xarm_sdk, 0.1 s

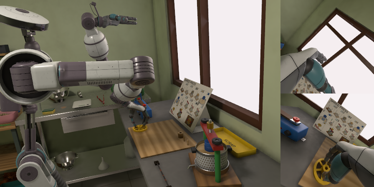R 585 74 53, 0 0 -100, 98 -20 0, 38, tips 21 29 153, 34 87 155, 9 87 154. L 610 95 720, 71 -68 -17, -69 -72 3, 119, tips 21 14 152, 30 -130 154, 6 -130 154. Base. Camera 109 -1245 631, 35 90 -26, 92 -38 -11
right.set_servo_cartesian([585.0, 74.3, 52.9, 179.8, -0.1, 78.7])
right.set_gripper_position(274)
right.move_thumb(20.8, 28.6, 153.1)
right.move_index(33.8, 87.3, 154.6)
right.move_middle(9.4, 87.5, 154.4)
left.set_servo_cartesian([610.5, 95.3, 720.0, 170.9, -80.0, -34.8])
left.set_gripper_position(850)
left.move_thumb(21.4, 13.5, 151.9)
left.move_index(29.9, -129.6, 153.6)
left.move_middle(5.8, -130.1, 154.5)
base.move(0.0, 0.0, 0.0)

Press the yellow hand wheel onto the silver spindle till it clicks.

right.set_servo_cartesian([585.5, 75.1, 38.6, 179.6, -0.3, 78.7])
right.move_thumb(20.9, 28.3, 153.1)
right.move_middle(9.3, 87.5, 154.4)
left.set_servo_cartesian([610.2, 94.7, 720.5, 171.1, -80.0, -35.0])
left.move_thumb(21.3, 13.5, 151.9)
left.move_index(29.9, -129.5, 153.6)
left.move_middle(5.8, -130.0, 154.5)
base.move(0.1, 0.0, 0.0)
